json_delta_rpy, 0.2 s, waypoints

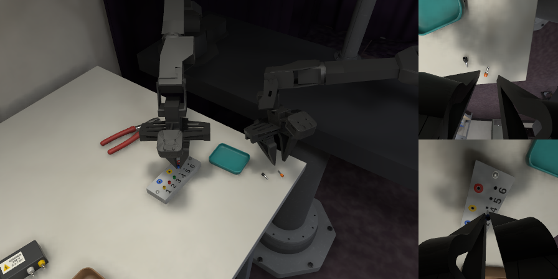R 492 -162 852, 16 12 -98, -58 82 0, 5. L 331 18 838, 17 32 -93, -88 47 0, 27. Camera 846 181 1433, -57 -41 -71, -58 82 -1

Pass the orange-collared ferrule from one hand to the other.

{"right": {"position": {"x": 0.0, "y": 0.0, "z": 0.1}, "grip": 0.00}, "left": {"position": {"x": -0.2, "y": 0.7, "z": -1.7}, "grip": 0.31}}
